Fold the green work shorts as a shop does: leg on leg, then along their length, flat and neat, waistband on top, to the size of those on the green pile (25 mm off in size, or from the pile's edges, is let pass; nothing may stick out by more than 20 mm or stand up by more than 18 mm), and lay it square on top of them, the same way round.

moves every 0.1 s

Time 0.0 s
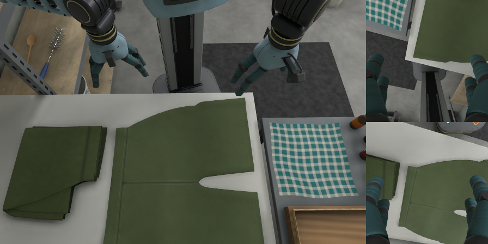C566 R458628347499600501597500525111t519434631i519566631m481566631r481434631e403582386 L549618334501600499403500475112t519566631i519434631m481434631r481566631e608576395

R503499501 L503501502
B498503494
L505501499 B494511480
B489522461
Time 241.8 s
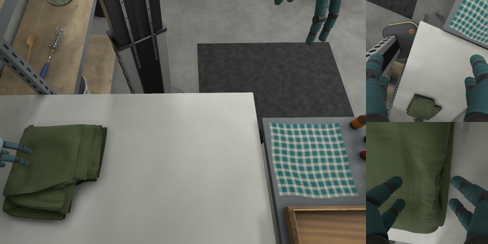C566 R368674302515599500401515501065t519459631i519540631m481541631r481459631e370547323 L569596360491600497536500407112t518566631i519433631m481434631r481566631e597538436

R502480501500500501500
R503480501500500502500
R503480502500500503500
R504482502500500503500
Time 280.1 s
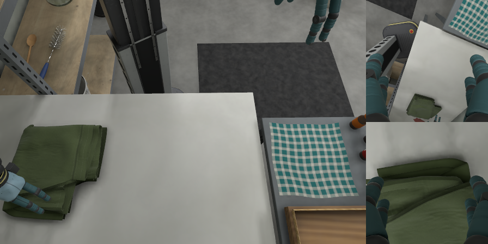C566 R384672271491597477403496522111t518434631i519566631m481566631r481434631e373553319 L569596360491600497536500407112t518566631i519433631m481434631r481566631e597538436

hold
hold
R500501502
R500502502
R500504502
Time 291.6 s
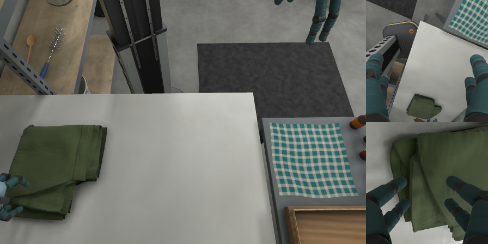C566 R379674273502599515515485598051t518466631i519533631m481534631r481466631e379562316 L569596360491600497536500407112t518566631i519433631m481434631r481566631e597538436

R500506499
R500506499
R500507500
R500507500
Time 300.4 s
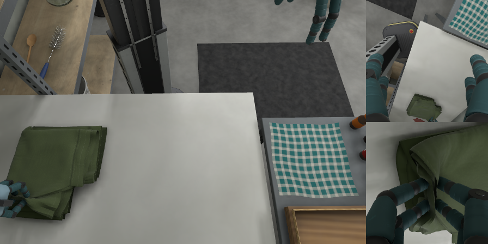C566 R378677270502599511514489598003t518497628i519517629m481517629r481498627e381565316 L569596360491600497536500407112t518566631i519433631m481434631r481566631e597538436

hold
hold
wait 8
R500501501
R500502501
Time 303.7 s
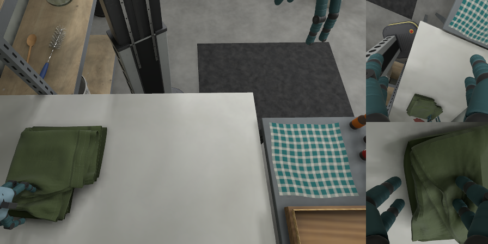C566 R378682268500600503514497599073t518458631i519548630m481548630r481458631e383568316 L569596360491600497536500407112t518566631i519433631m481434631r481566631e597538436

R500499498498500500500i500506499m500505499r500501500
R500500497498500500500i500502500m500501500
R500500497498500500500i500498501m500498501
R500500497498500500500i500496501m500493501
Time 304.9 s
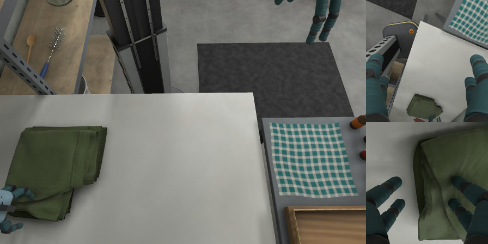C566 R378681264500600499514501599066t518459631i519541631m481540631r481459631e383569315 L569596361491600497536500407112t518566631i519433631m481434631r481566631e597538436

hold
Rm500498500
hold
Rm500499500
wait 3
R500497501m500500501
R500493501i500498501
R499489501
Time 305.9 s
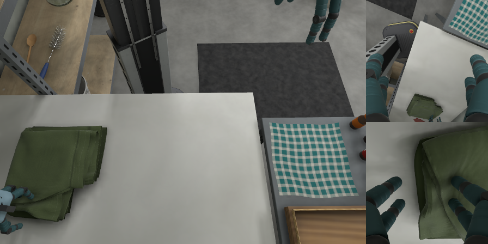C566 R378681264500600498514502599065t518459631i519540631m481540632r481459631e383568315 L569596361491600497536500407112t518566631i519433631m481434631r481566631e597538436

R499486501
R500484502i500501500m500500499
R499482503m500501499
R499483506i500502499
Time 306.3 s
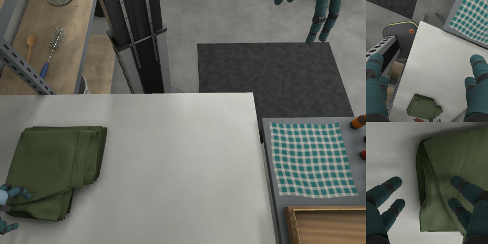C566 R378676264500600498514502599064t518459631i519540632m481540631r481459631e380563316 L569596360491600497536500407112t518566631i519433631m481434631r481566631e597538436

R499484508
R499487510
R498489509
R499492507
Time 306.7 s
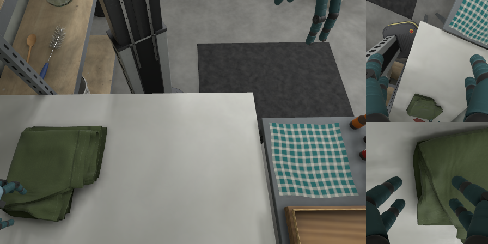C566 R377671267500600498514502599066t518459631i519541631m481541631r481459631e376557317 L569596360491600497536500407112t518566631i519433631m481434631r481566631e597538436

hold
hold
hold
hold
R503500504500496500500t500505500i500494500m500495500r500505500
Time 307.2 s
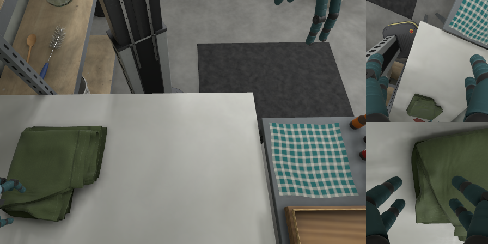C566 R377670268500600498514502599065t518459631i519541631m481541631r481459631e375556318 L569596360491600497536500407112t518566631i519433631m481434631r481566631e597538436

R506500507500493500500
R509500510500489501500t500505500m500495500r500505500
R511500512501488501500t500501500i500498500m500498500r500502500
R512500513501486501500t500507499i500490499m500490499r500510499
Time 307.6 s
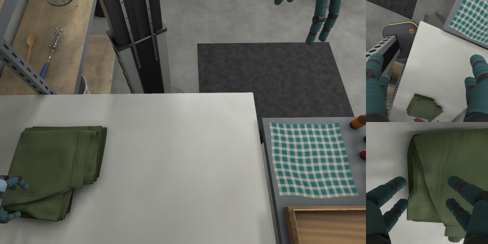C566 R380670270499600499502502600055t518464631i519535631m481536631r481464631e375555318 L569596360491600497536500407112t518566631i519433631m481434631r481566631e597538436

R513500515501485501500t500501500i500499500m500499500r500501500
R515500516501483501500t500507499i500490499m500490499r500510499
R516501517501482501500t500499500i500503500m500502500r500498500
R517501518501481500500
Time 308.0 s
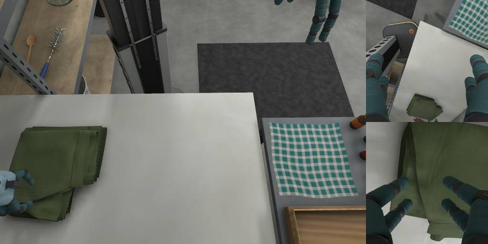C566 R386671275498600499483500598045t518468630i519530630m481531631r481469631e374554319 L569596360491600497536500407112t518566631i519433631m481434631r481566631e597538436

R518501518501481501500i500505501
R519500519501480501500
R520500519501479501500
R520500520502478501500
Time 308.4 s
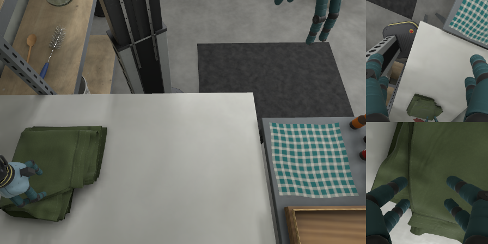C566 R392671281497600500460499592051t518467631i519534631m481534631r481466631e373553319 L569596360491600497536500407112t518566631i519433631m481434631r481566631e597538436

R520501521502477501500
R520501522502477501500
R521501522501477501500
R521501522501477501500
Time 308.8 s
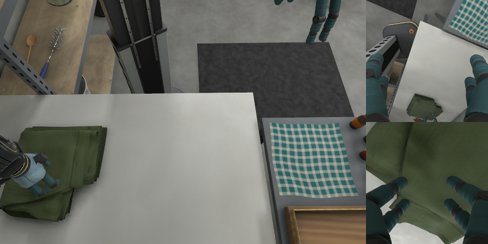C566 R399672287495600501437496578051t518466631i519534631m481534631r481466631e373553319 L569596360491600497536500407112t518566631i519433631m481434631r481566631e597538436

R521501522501477501500
R521501521501477501500
R521501521501477501500
R520501521502477501500
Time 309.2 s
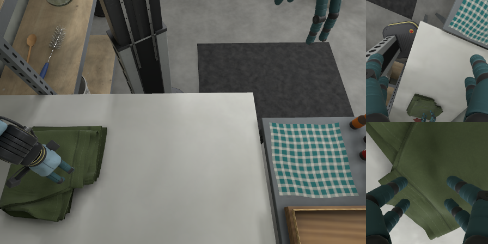C566 R407672294494600501419494558051t518466631i519534631m481534631r481466631e374554319 L569596361491600497536500407112t518566631i519433631m481434631r481566631e597538436

R520501520502478501500
R519501520502479501500
R519501519501479501500
R517501518501480501500
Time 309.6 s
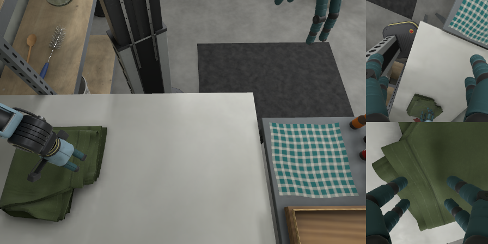C566 R413673300492600501407492536051t518466631i519534631m481534631r481466631e375557319 L569596361491600497536500407112t518566631i519433631m481434631r481566631e597538436

R517501518501481501500
R516501517501483501500
R515500516501484501500
R514500514501485501500
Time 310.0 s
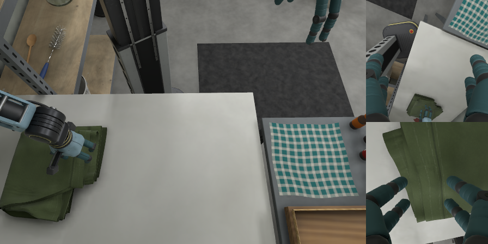C566 R419673305491600501402491516051t518466631i519534631m481534631r481466631e376559318 L569596361491600497536500407112t518566631i519433631m481434631r481566631e597538436

R512500513501486501500
R511501512500487500500
R510500511500489500500
R506500508500492500500
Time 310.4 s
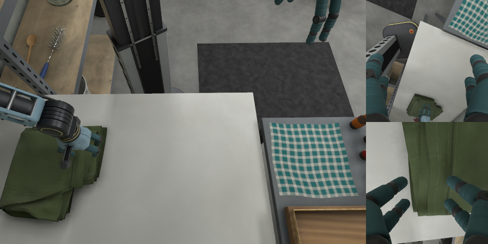C566 R423673309490600500400490501051t518466631i519534631m481534631r481466631e377562318 L569596361491600497536500407112t518566631i519433631m481434631r481566631e597538436

hold
hold
R500500501
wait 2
R500501501
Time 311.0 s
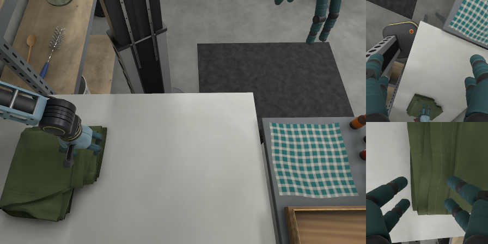C566 R423673309490600500401490499051t518466631i519534631m481534631r481466631e378562318 L569596361491600497536500407112t518566631i519433631m481434631r481566631e597538436

R500503501
R500505501
R500507501
R500507501
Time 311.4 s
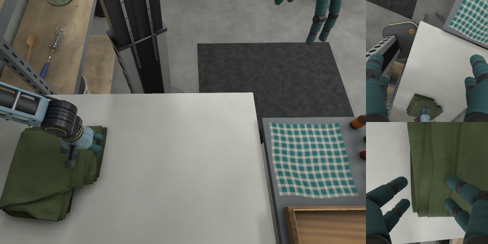C566 R424675309490600500401490499051t518466631i519534631m481534631r481466631e378563318 L569596361491600497536500407112t518566631i519433631m481434631r481566631e597538436

R500507501e505504497
R500507501500501500500
R500507500
R500507501
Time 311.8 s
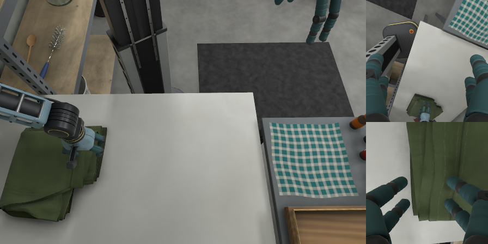C566 R424678309490600500400490500051t518466631i519534631m481534631r481466631e380565317 L569596361491600497536500407112t518566631i519433631m481434631r481566631e597538436

R500507501
R499507501
R499507501
R500507501
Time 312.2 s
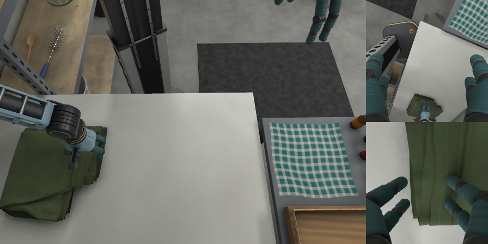C566 R424680309490599500401490500051t518466631i519534631m481534631r481466631e381566317 L569596361491600497536500407112t518566631i519433631m481434631r481566631e597538436

R500507501
R500506501
R499505501
R499505501
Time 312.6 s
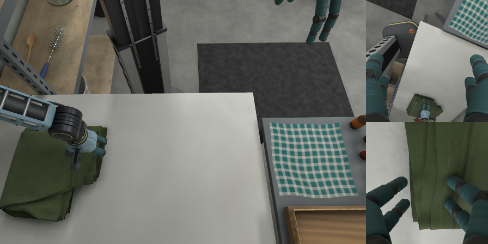C566 R424682309490599500401490500051t518466631i519534631m481534631r481466631e382568317 L569596361491600497536500407112t518566631i519433631m481434631r481566631e597538436

R499505501
R500504501501500500500
hold
Rm500500501
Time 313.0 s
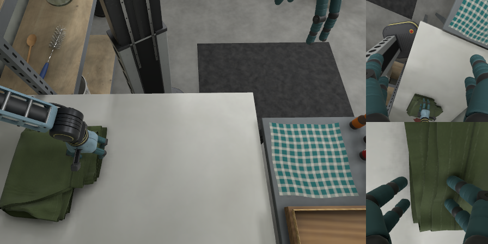C566 R424683309490599501401490500052t518466631i519534631m481534631r481466631e382569317 L570596361491600497536500407112t518566631i519433631m481434631r481566631e597538436

Rm500500501
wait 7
Rt500504501i500495500m500495500r500505501
hold
R498501500t500505500i500495500m500495500r500505500
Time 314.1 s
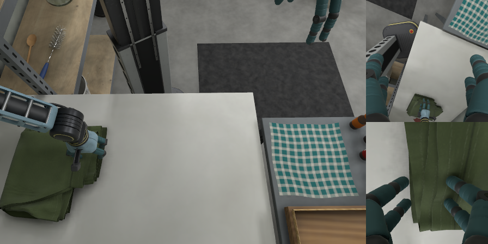C566 R424683309489599501401489500047t518469631i519533631m481533631r481469631e382569317 L569596361491600497536500407112t518566631i519433631m481434631r481566631e597538436

Rt500505500i500495500m500495500r500506500
Rt500505500i500495500m500495500r500506500
Rt500505500i500495500m500495500r500506500
Rt500505500i500495500m500495500r500506500
